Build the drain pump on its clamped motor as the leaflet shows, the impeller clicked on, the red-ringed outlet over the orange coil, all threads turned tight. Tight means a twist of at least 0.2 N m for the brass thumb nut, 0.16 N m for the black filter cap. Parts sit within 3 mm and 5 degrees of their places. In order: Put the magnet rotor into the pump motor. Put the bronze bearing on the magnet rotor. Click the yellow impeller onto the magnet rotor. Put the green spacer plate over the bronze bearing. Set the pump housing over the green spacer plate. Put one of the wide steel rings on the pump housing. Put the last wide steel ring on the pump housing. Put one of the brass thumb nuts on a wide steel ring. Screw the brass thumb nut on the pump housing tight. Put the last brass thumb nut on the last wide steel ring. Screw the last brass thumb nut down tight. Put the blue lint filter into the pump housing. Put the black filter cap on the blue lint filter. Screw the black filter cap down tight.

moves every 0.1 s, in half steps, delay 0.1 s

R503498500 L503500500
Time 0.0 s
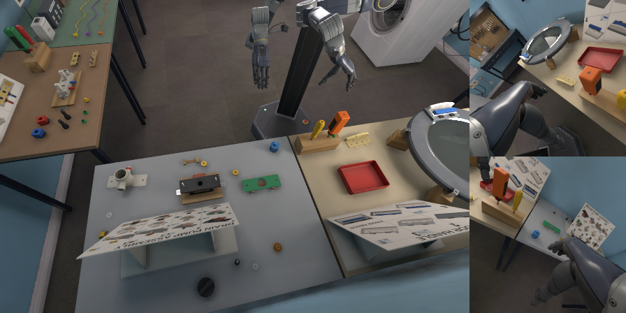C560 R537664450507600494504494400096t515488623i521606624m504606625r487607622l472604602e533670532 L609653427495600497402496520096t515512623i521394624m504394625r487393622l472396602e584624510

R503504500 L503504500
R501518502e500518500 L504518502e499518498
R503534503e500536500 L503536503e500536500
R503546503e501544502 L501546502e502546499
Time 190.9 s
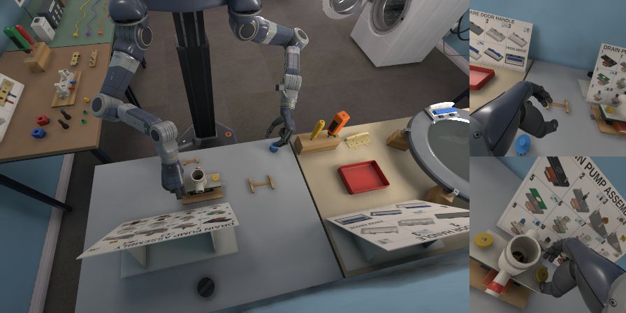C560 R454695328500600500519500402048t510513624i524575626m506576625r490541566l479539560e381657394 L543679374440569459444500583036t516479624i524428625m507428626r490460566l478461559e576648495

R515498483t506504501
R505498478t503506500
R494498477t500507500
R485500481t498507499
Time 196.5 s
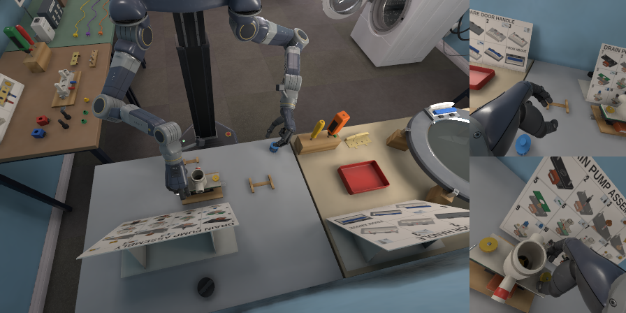C560 R457696328500600501519501402049t515511625i524575626m506576625r490541566l479539560e383657392 L543679375440569459444500583036t516479624i524428625m507428626r490460566l478461559e576648495

R502498473t501507500
R492500473t499507500
R482500474t497508500
R471500480t495507499
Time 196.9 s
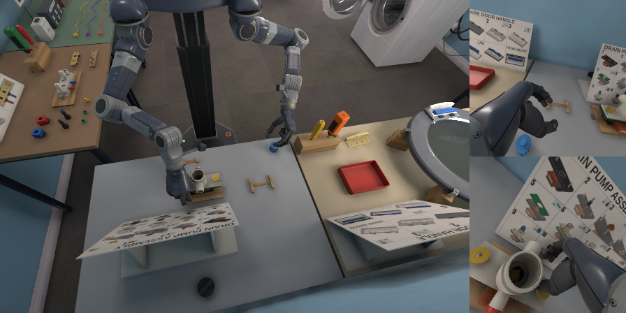C560 R457696321500600501519501402042t520518625i524575626m506576625r490541566l479539560e386655390 L543679375440568459444500583036t516479624i524428625m507428626r490460566l478461559e576648495

R461500493t494504499
R462500510t497500500
R469498525t499497500e469506519
R480498536e474506518
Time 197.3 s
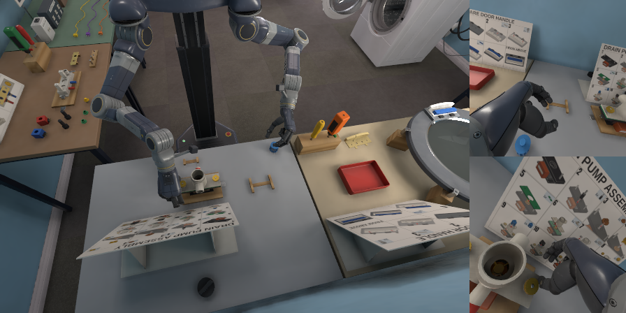C560 R450696321500600500519500402039t515521624i524575626m506576625r490541566l479539560e382656392 L543679374440569459444500583036t516479624i524428625m507428626r490460566l478461559e576648495

R494500543
R508500542t501499500
R522500537
R524500527
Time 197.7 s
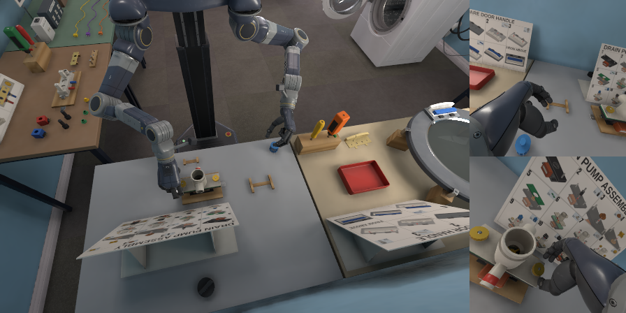C560 R450696330500600500519500402042t515519624i524575626m506576625r490541566l479539560e378658396 L543679375440569459444500583036t516479624i524428625m507428626r490460566l478461559e576648495

hold
hold
hold
R500498503500484500500t500503500i500497500m500496500
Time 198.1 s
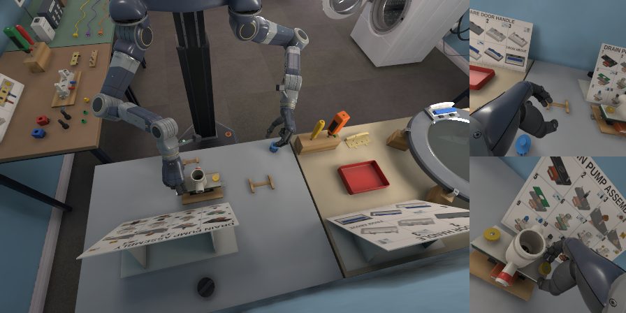C560 R453696332500600500519500402042t515519624i524575626m506576625r490541566l479539560e380659396 L543679374440569459444500583036t516479624i524428625m507428626r490460566l478461559e576648495

R501498504500468500500t500508499i499495499m500496499r500500499l500500499
R498498504500464500500t500503500i500497500m500497500l499500500e477488503
R497498503500462500500t500508499i499495499m500496499l500500499
R496500501500450500500t500498500i500501500m500500501l500500501
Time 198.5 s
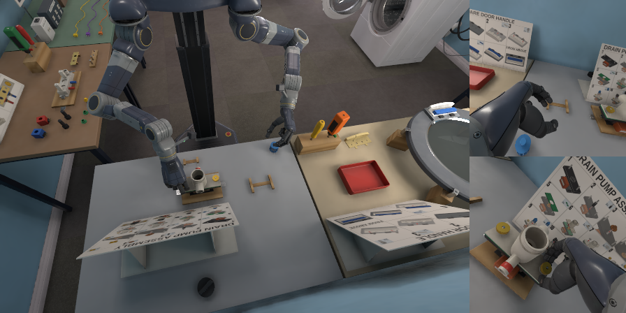C560 R453696332499600500540501409033t515524624i524571625m506572625r490541566l478539559e376658397 L543679374440569459444500583036t516479624i524428625m507428626r490460566l478461559e576648495

R498500501502440499500r500500501l501500500
R498498501500460497500t500496501
R498498501499486498500
hold
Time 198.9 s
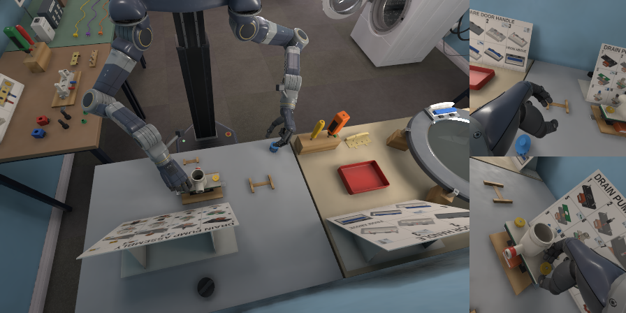C560 R453696332500600500567500426035t515522624i523572625m506572626r490541566l479539559e373655397 L543679374440569459444500583036t516479624i524428625m507428626r490460566l478461559e576648495

Rt500504500i500497500m500495500
Rt500513500i500489500m500487500
Ri500489500m500487500
Rt500510500i500489500m500494499
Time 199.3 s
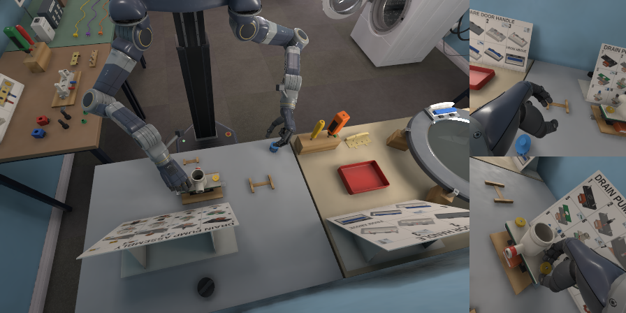C560 R453696332500600500568500426021t515529625i524565625m506564626r490541566l479539559e373655397 L543679374440569459444500583036t516479624i524428625m507428626r490460566l478461559e576648495

Rt500506497i500500499m500496497r500500499
Rt502519492i499495497m499490494r500500497l500500498
Rt503529487i498490495m499485492l500500497
Rt502522492i498492497m499488495r500500497
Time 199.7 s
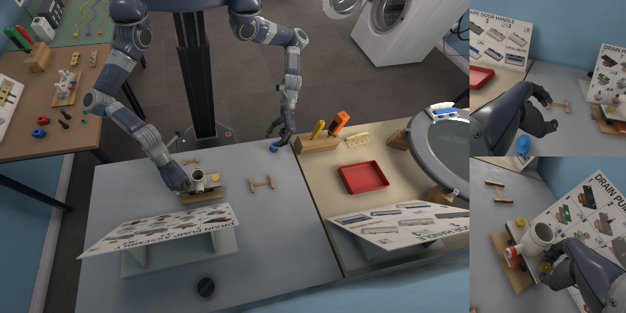C560 R453696333499600500568501426017t516531624i524563625m506563625r490541565l479539558e373655397 L543679374440569459444500583036t516479624i524428625m507428626r490460566l478461559e576648495

R498496501500502500500t501522492i498491497m500487495r500500497l501500497
R498496501500518500500
R500496500500536500500r500500497l501501498e507504497
R500498500500552500500r500500497l500500498
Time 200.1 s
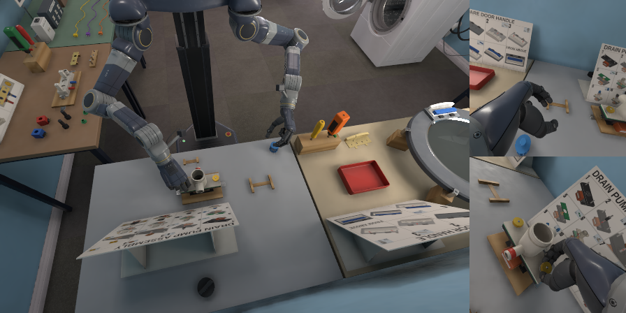C560 R453696333500600501560501420017t516531624i523562624m506563625r491540561l479539555e373656397 L543679374440569459444500583036t516479624i524428625m507428626r490460566l478461559e576648495

R498496501498562501500
R498496501498568501500r499501497l500500498
R500498500500570500500e546508484
R498496501500570500500l500501499
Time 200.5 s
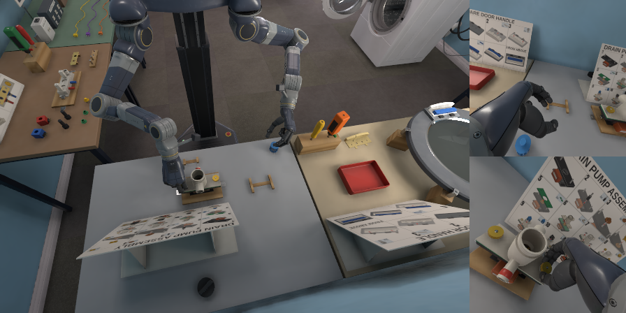C560 R453696332500600501518501402017t515531624i523562624m507564626r490541558l479539553e379659396 L543679374440569459444500583036t516479624i524428625m507428626r490460566l478461559e576648495

R498496501500566500500t502525490i499490497m499485493r500501499l500501499
R498498501500556500500t501522492i499492498m499486494r500501499e548496480
R498496501500544500500r500501499l500501499
R498496501498526501500r500501499
